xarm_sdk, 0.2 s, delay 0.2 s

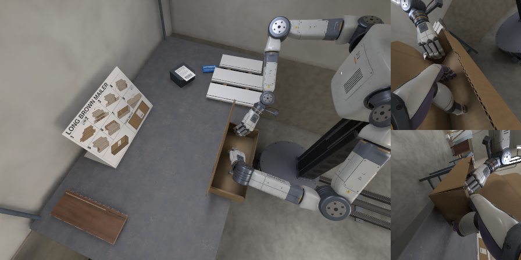R 489 104 27, 54 6 -84, 6 99 11, 8, tips 15 36 123, 21 59 124, 4 59 123, -12 59 120, -28 62 109. L 502 293 17, 26 -5 -96, 14 99 -2, 81, tips 14 2 124, 20 -94 125, 4 -94 125, -13 -95 121, -27 -94 107. Base. Camera 610 689 982, 10 -49 -86, -98 -20 0
right.set_servo_cartesian([488.6, 103.6, 27.3, 172.4, 32.2, 172.6])
right.set_gripper_position(72)
right.move_thumb(15.2, 35.7, 122.6)
right.move_index(20.7, 58.9, 123.7)
right.move_middle(3.6, 58.8, 123.4)
right.move_ring(-12.2, 59.1, 120.1)
right.move_little(-27.8, 62.2, 109.0)
left.set_servo_cartesian([501.9, 292.7, 17.0, -179.0, 15.5, 172.5])
left.set_gripper_position(715)
left.move_thumb(14.0, 1.7, 124.1)
left.move_index(19.9, -94.1, 124.9)
left.move_middle(4.1, -94.1, 125.1)
left.move_ring(-12.7, -94.5, 121.5)
left.move_little(-27.5, -94.4, 107.3)
base.move(0.0, 0.0, 0.0)

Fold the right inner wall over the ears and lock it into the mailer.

right.set_servo_cartesian([488.7, 101.7, 28.4, 172.0, 32.1, 172.7])
right.set_gripper_position(0)
right.move_thumb(18.2, 62.1, 111.6)
right.move_index(20.6, 48.0, 119.7)
right.move_middle(4.8, 51.9, 121.5)
right.move_ring(-12.2, 57.2, 120.1)
right.move_little(-27.8, 59.2, 109.0)
left.set_servo_cartesian([502.1, 293.3, 7.2, -179.7, 15.2, 172.3])
left.set_gripper_position(698)
left.move_thumb(15.3, 0.3, 124.4)
left.move_index(21.1, -93.7, 125.3)
left.move_middle(4.1, -93.5, 125.1)
left.move_ring(-12.6, -94.7, 121.5)
left.move_little(-28.1, -96.2, 107.1)
